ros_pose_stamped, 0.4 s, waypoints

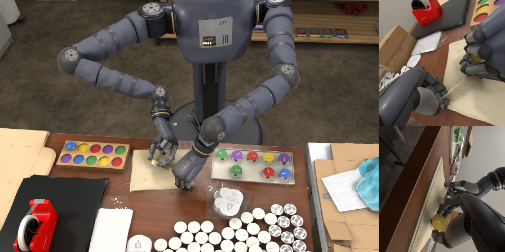R 528 -256 31, 64 -57 -51, 66 75 0, 32, tips 15 23 124, 24 70 125, 7 69 126, -10 42 58, -22 42 52. L 612 -169 16, 0 0 -100, -51 86 0, 1, tips 15 -36 124, 21 -52 125, 4 -52 125, -13 -52 122, -28 -53 109. Base. Camera 1262 -166 1032, -66 2 -76, 10 99 -5
right_pose: {position: {x: 0.5283, y: -0.2560, z: 0.0314}, orientation: {x: 0.308, y: 0.813, z: -0.175, w: 0.461}}
right_gripper: {position: 0.0317}
right_thumb: {thumb_x: 0.0154, thumb_y: 0.0227, thumb_z: 0.1245}
right_index: {index_x: 0.0237, index_y: 0.0698, index_z: 0.1254}
right_middle: {middle_x: 0.0066, middle_y: 0.0690, middle_z: 0.1255}
right_ring: {ring_x: -0.0101, ring_y: 0.0424, ring_z: 0.0577}
right_little: {little_x: -0.0221, little_y: 0.0416, little_z: 0.0521}
left_pose: {position: {x: 0.6118, y: -0.1688, z: 0.0163}, orientation: {x: 0.262, y: -0.965, z: -0.001, w: 0.001}}
left_gripper: {position: 0.0010}
left_thumb: {thumb_x: 0.0153, thumb_y: -0.0360, thumb_z: 0.1243}
left_index: {index_x: 0.0211, index_y: -0.0519, index_z: 0.1253}
left_middle: {middle_x: 0.0042, middle_y: -0.0521, middle_z: 0.1253}
left_ring: {ring_x: -0.0128, ring_y: -0.0517, ring_z: 0.1217}
left_little: {little_x: -0.0277, little_y: -0.0535, little_z: 0.1092}
base: {forward: 0.0000, left: 0.0000, turn_left: 0.000}

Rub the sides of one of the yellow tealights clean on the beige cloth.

right_pose: {position: {x: 0.5344, y: -0.2481, z: 0.0269}, orientation: {x: 0.308, y: 0.813, z: -0.174, w: 0.462}}
right_gripper: {position: 0.0166}
right_thumb: {thumb_x: 0.0152, thumb_y: 0.0306, thumb_z: 0.1235}
right_index: {index_x: 0.0230, index_y: 0.0649, index_z: 0.1244}
right_middle: {middle_x: 0.0066, middle_y: 0.0667, middle_z: 0.1249}
right_ring: {ring_x: -0.0098, ring_y: 0.0429, ring_z: 0.0574}
right_little: {little_x: -0.0218, little_y: 0.0415, little_z: 0.0521}
left_pose: {position: {x: 0.6118, y: -0.1681, z: 0.0153}, orientation: {x: 0.262, y: -0.965, z: -0.002, w: 0.001}}
left_gripper: {position: 0.0000}
left_thumb: {thumb_x: 0.0150, thumb_y: -0.0417, thumb_z: 0.1245}
left_index: {index_x: 0.0211, index_y: -0.0475, index_z: 0.1244}
left_middle: {middle_x: 0.0042, middle_y: -0.0472, middle_z: 0.1252}
left_ring: {ring_x: -0.0128, ring_y: -0.0472, ring_z: 0.1217}
left_little: {little_x: -0.0277, little_y: -0.0490, little_z: 0.1092}
base: {forward: -0.0002, left: 0.0000, turn_left: 0.000}
